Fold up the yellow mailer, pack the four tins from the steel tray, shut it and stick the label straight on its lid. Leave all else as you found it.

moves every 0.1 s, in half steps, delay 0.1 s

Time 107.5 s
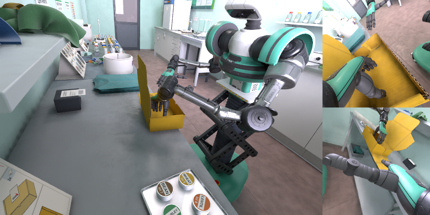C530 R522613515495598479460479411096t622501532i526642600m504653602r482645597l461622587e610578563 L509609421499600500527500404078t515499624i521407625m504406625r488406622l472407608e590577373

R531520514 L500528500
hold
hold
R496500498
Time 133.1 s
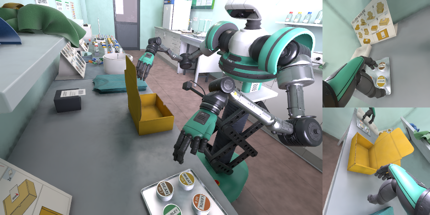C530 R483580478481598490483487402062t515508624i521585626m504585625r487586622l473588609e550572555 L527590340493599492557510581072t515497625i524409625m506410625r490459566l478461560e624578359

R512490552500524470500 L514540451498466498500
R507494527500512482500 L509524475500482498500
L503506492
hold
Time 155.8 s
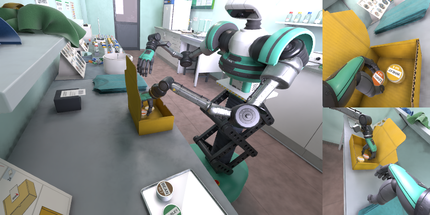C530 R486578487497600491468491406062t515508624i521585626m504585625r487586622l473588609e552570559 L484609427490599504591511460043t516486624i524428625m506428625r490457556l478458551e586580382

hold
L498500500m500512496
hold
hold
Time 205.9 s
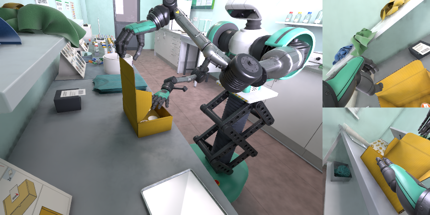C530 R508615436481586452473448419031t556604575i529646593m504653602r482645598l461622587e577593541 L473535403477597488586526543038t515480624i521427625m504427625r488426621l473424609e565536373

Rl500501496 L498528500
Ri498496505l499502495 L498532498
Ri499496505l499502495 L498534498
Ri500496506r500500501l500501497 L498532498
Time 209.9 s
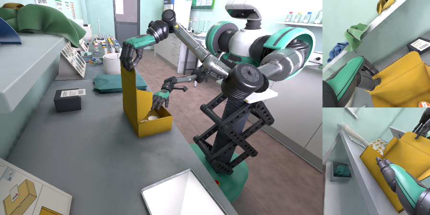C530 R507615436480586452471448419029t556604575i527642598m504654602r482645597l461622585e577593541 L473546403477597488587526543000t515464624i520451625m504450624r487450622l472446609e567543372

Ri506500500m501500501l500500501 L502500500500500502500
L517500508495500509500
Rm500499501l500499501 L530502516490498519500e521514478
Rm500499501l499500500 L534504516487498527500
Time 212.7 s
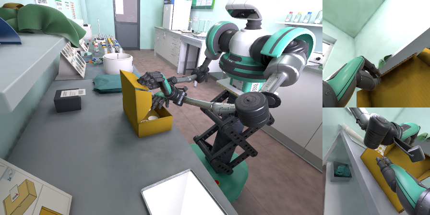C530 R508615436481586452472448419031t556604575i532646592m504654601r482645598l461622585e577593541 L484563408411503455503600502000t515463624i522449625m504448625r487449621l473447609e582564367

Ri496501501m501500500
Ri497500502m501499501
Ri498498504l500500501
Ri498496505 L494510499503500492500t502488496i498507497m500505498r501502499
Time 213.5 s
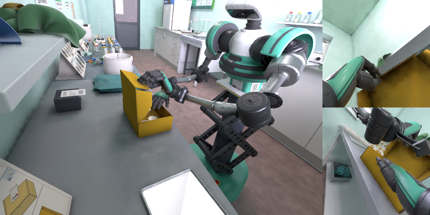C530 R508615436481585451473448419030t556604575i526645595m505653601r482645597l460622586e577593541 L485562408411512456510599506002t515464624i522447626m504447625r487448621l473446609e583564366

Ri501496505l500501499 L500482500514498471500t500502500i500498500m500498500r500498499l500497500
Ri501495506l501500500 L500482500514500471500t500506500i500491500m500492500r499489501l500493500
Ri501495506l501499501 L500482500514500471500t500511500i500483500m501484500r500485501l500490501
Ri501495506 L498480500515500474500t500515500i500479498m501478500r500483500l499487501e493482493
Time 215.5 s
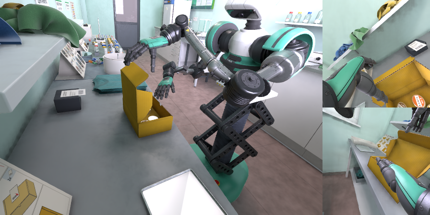C530 R521600448521588458463467413029t556604575i527643597m505653602r482645598l460623585e572587550 L483546411472595486585531542096t515512623i521394624m504394625r487393622l472396602e569546371

R520494517502496486500 L477500540516500472500e464458544
R509502507 L477500542514500471500e467450542
R505510505 L482500532511500477500e476452531
R509526505 L488500519508500483500e486462516
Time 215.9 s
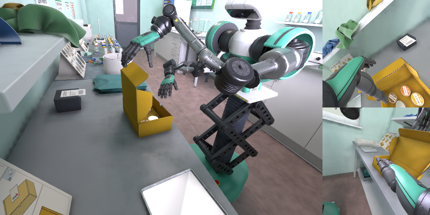C530 R526599452531586460462472412029t556604575i527643597m505653602r482645598l460623585e573586553 L480546418492600496589509544096t515512623i521394624m504394625r487393622l472396602e562539379

R512548503 L495498509e493472505
R510562503 L498502502502500496500e498484498
R504554500 L498508498505500495500e500488496
R494542497 L494518497505500491500e500490498
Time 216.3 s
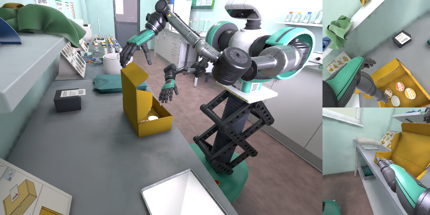C530 R528607453532586460462473412029t556604575i527643597m505653602r482645598l460623585e577587554 L478546421500600500590500545096t515512623i521394624m504394625r487393622l472396602e560533381

R481536492 L492528497505500491500e500490498
R475532489 L491532495505500491500e500492498
R483518490 L495522495e500496498
hold
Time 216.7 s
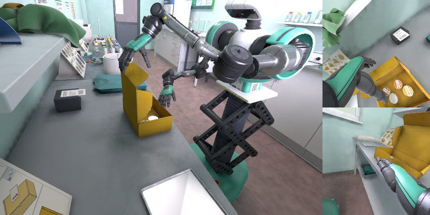C530 R525615451532586460462473411029t556604575i527643597m505653602r482645598l460623585e577588551 L477552421507600504589492544096t515512623i521394624m504394625r487393622l472396602e560531381

hold
Rr499500499
hold
hold
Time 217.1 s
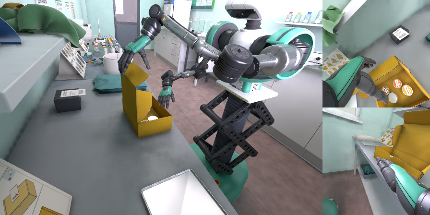C530 R525616451531586460462472412029t556604575i527643597m505653602r482644598l460623585e576589550 L477553420508600504589491544096t515512623i521394624m504394625r487393622l472396602e560531381

R500500500 L502498500
Rr500499502
hold
Rr500501500
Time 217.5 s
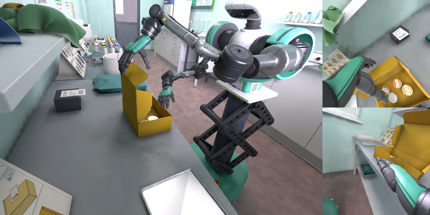C530 R525616451531586460462472412029t556604575i527643597m505653602r482644598l460623585e576589550 L477552420508600504589491544096t515512623i521394624m504394625r487393622l472396602e560531381

hold
R500500500
Rr500498502 L502518500
Rr500501498 L504540500500498500500
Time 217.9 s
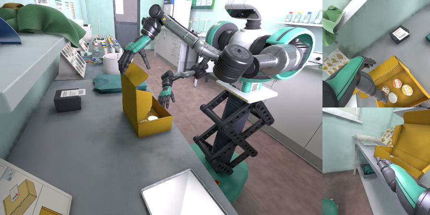C530 R525616451531586460462473412029t556604575i527643597m505653602r483644599l460623585e576589550 L477553420508600504589491544096t515512623i521394624m504394625r487393622l472396602e560531381

L504548498
Rr500501498 L506536501500498498500
L515526508502498496500
Rr499501499 L528518516503500492500
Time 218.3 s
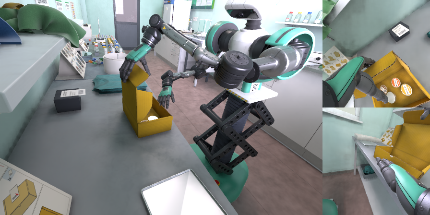C530 R524616451531586460462473412029t556604575i527643597m505653602r483644598l460623585e576589550 L478561420509600504588490546096t515512623i521394624m504394625r487393622l472396602e561535379

L540512521509500489500
Rr499500500 L550506522514498488500
L553508525520498484500
L555510525526498481500i500501500e512520485
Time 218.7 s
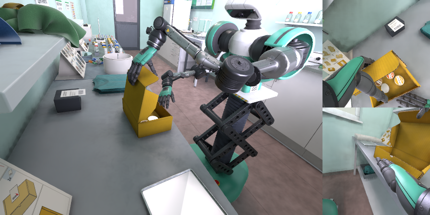C530 R525616451531586460462473412029t556604575i527643597m505653602r483644598l460623585e576589550 L487563425516598512587481545096t515512623i521393624m504393625r487393622l472396602e563538378

L550518522529496479500
L539526515529494479500i500502501m500502501
L529542512526494481500
Rr499501499 L516546504524494487500m500504501r500502500
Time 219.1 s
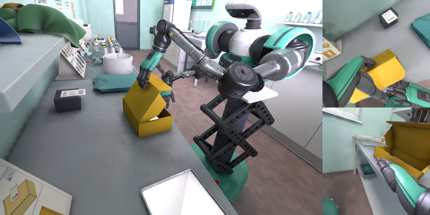C530 R525616451531586460462472412029t556604575i527643597m505653602r483644598l460623585e576588550 L497567430527591530582462543096t515512623i521394624m504392625r487392621l472396602e565543375

L498546496519494496500i499500500m500503501r500501500
L479542487512494501500i500499500
Rr499502498 L464536480510494503500
L453530474512494503500
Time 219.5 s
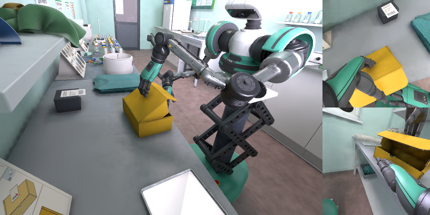C530 R525616451531586460462472412029t556604575i527643597m505653602r483644598l460623585e576588550 L495575429527587541579455541096t515512623i521395624m504396626r487393622l472396602e569550373

L449522474518492498500m499499500
L447516475523490491500
L449512476519492490500m499498500
L449512476511496493500
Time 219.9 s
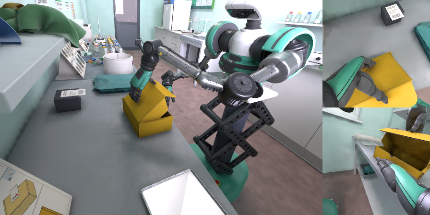C530 R525616451531586460462472412029t556604575i527643597m505653602r483645598l460623585e576588550 L485579424528580554576447539096t515515622i521396625m504395626r488393622l472396602e568551376

L451514474t500495502
Rr500499501 L453520474500498502500t499492503m500499500
L466518480498498504500t498489504
L483516488t497486505
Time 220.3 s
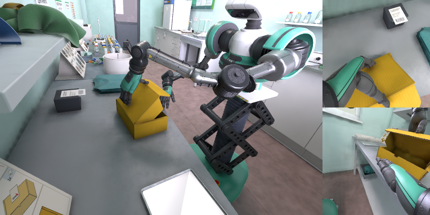C530 R525616451531586460462472412029t556604575i527643597m505653602r482645597l460623585e576588550 L476580420527578556575446538096t518522619i521396625m504394625r488393621l472396602e563547381

Lt496483506r499500500
Lt496481507
Lt496479507
Lt496477507m500501500r499501501
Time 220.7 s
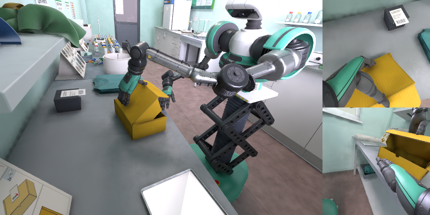C530 R525616451531586460462472412029t556604575i527643597m505653602r482645598l460623585e576588550 L475580420526579556575447539096t517521619i521396625m504393625r488392621l472396602e563546382

Lt496476507
Lt496475507
L497512496t496474506m500503500r499503501
Lt496473506r499505501
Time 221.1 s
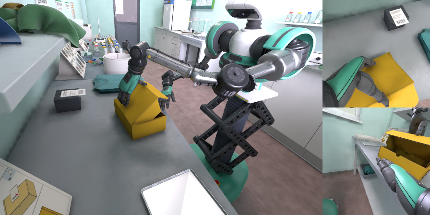C530 R525616451531586460462472412029t556604575i527643597m505653602r482645598l460623585e576588550 L475580420526579556576448539096t516518621i521396625m504391625r488390621l472396602e563546382

Lt496473506m500505501r499506502
Lt496472506r499507502
Lt496471506m500507502r499508503
R500500500 L500512496t496471506r499509503 B501500500
R504500502 L504512498t496471506m499508502r499510503 B503500500
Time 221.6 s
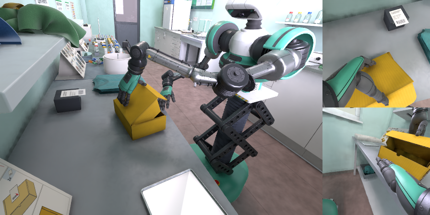C530 R525616451531586460462472412029t556604575i527643597m505653602r482645598l460623585e576588550 L475580420526579556576448539096t516517621i521396625m504390624r487389620l472396602e563546382

R510502503 L510514499t496471505 B506500500
R516502504 L514516500m499508501r499510503 B510500500
R519502506 L520516502r499510503 B513500500
R521502507 L522516503r500511502 B514500500
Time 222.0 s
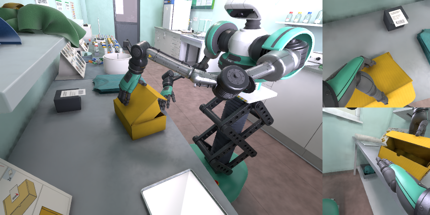C530 R525616451531586460462472412029t556604575i527643597m505653602r482645598l460623585e576588551 L475580420525579555576448539096t515515622i521396625m504392625r487390621l472396602e562548380

R523502507 L524516503t497471505 B514500500
R525500507e525498511 L526516503r500511502e514512482 B514500500
R521500507 L524514503t497470506m499506502 B513500500
R515502506 L518514502t497469506r499511503 B510500500
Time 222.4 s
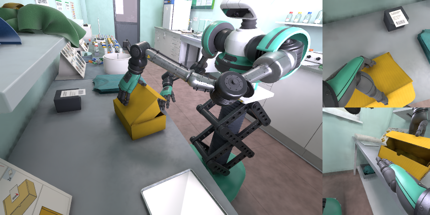C530 R525616451531586460462472412029t556604575i527643597m505653602r482645598l460623585e575587552 L475580420525580555576449539096t515515622i521396625m504394625r488392621l472396602e559551374

R510502503 L512514499 B507500500
L506516499t497469505
R502500500
Lt497471505
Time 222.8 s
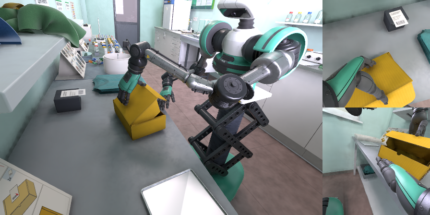C530 R525616451531586460462472412029t556604575i527643597m505653602r482645598l460623585e575587552 L475580420525580555576449539096t515514622i521396625m504393626r488393621l472396602e558552371

hold
Lr499511503
hold
Lm498508501
Lt497471505
Lt497470505
Lr499511503
hold
L498502500502500498500
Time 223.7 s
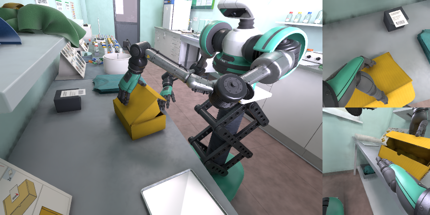C530 R525616451531586460462472412029t556604575i527643597m505653602r482645598l460623585e575586552 L475580420525580555577449539096t515514623i521396625m504394625r488393622l472396602e558552371

L500500500505498493500t498469505
L502500500508494485500
L504504500511492479500t498475503m500504500
L506504501511494479500t498480502m500502500r499507501
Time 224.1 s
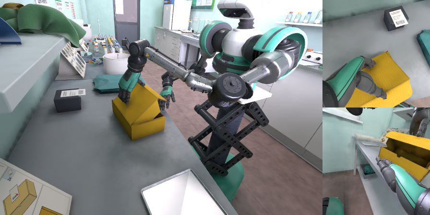C530 R525616451531586460462472412029t556604575i527643597m505653602r482645598l460623585e575586552 L475578420527577557573445540081t513494627i521396625m503399626r488399623l472396602e557551372

L507496505510494481500t501515498m501495499r499500500
L507494505508494487500t502525496m501494499r499497500
L506496503505496493500t502523496r499495499
Lr499494499
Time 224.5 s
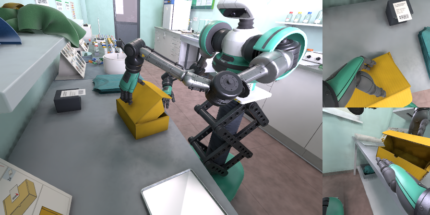C530 R525616451531586460462472412029t556604575i527643597m505653602r482645598l460623585e575586552 L477577421533570563565435539094t514504625i521396625m504395625r488401624l472396602e556550374

Lr499493498
Lr499493498
Lr499494498
Lr499496499
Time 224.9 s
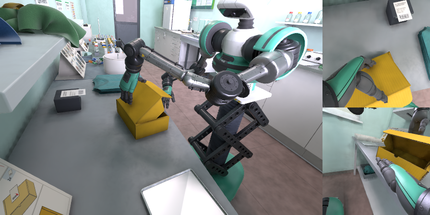C530 R525616451531586460462473412029t556604575i527643597m505653602r482645598l460623585e575586552 L477577421533570563565434539096t515512623i521396625m504394625r487394622l472396602e556550374

L498506496r499497499
L495512491500500500500r499498500
L493518489498500502500
L493520491497500506500
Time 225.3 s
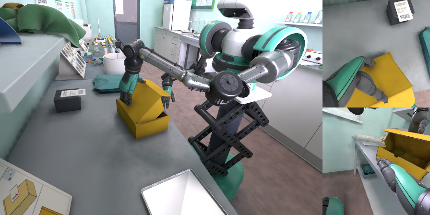C530 R525616451531586460462473412029t556604575i527643597m505653602r482645598l460623585e575586552 L476578420533570563565435539096t515512623i521396625m504394625r488391621l472396602e556550374

L493520493495500509500r499500500
L493520495492500513500r499501500
L493516495490498517500
L491510495490498517500t500499500r499501501
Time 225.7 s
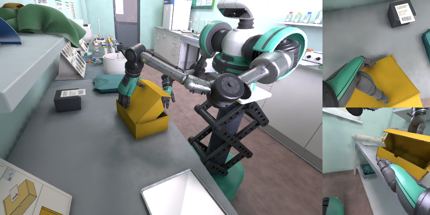C530 R525616451531586460462473412029t556604575i527643597m505653602r482645598l460623585e575586552 L474582418528575560570441542096t515513623i521396625m504394625r487392621l472396602e557552373

L487504492492500513500r500501501
L485502490495500507500r501501500
L489500493498500504500
hold
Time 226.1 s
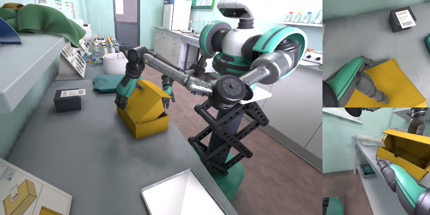C530 R525616451531586460462473412029t556604575i527643597m505653602r482645598l460623585e575586552 L471583417521580556574449544096t515513623i521396625m504394625r487393622l472396602e558553372

hold
Lt500498500
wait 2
Lt499498501
Lt499498501
Lt499497501
hold
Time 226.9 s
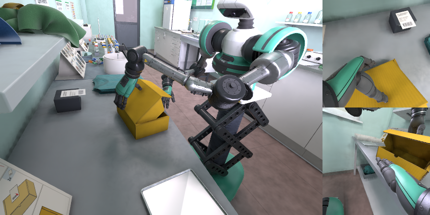C530 R525616451531586460462473412029t556604575i527643597m505653602r482645598l460623585e575586552 L471583416521580556574449544096t516511623i521396625m504394625r488393621l472396602e558552372

hold
Lt499498500
hold
L498502500
L487506494502500498500
L477510487505498495500
L479512487505498495500t500499500
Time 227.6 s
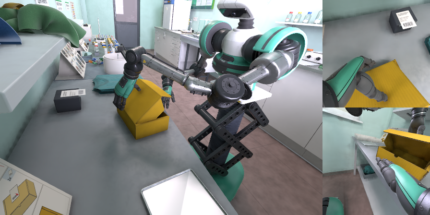C530 R525616451531586460462473412029t556604575i527643597m505653602r482645598l460623585e575586552 L469584416522579557573448544096t515509623i521396625m504394625r488393621l472396602e557552373

L487516492503500494500
L494526497503500494500
L498532500503500494500
L500526500
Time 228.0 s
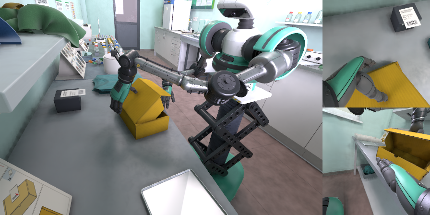C530 R525616451531586460462473412029t556604575i527643597m505653602r482645598l460623585e575586552 L467588414526576560570443543096t516509623i521396625m504394625r488393621l472396602e555551376

L500512500500500498500
L506504503
L513502508500498498500
L519502510
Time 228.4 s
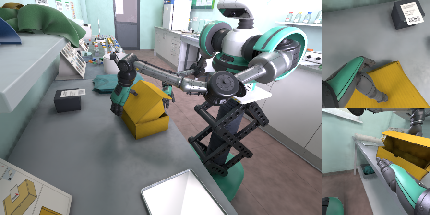C530 R525616451531586460462473412029t556604575i527643597m505653602r482645598l460623585e575586552 L468590414527575560569441542096t516509623i521396625m504394625r488393621l472396602e555551377

L519500512502500500500
Lt498499500
L504500502
hold
